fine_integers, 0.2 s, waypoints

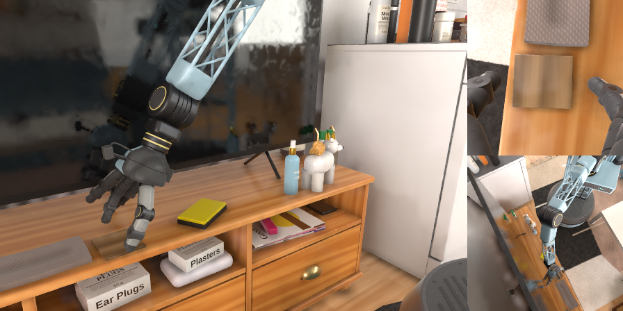R 905 50 40, 33 39 -86, 75 -66 -1, 118, tips 0 -71 176, 30 125 157, 0 70 178, -30 125 157. Camera 544 638 391, 18 -94 -29, -98 -19 0
90486,5036,3986,-25758,-11540,-7051,11763,0,-7135,17594,3034,12522,15655,0,6958,17843,-3034,12522,15655

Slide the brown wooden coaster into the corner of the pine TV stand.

90298,5305,3580,-25692,-11646,-7030,11058,0,-7035,17594,3034,12422,15655,0,6858,17843,-3034,12422,15655
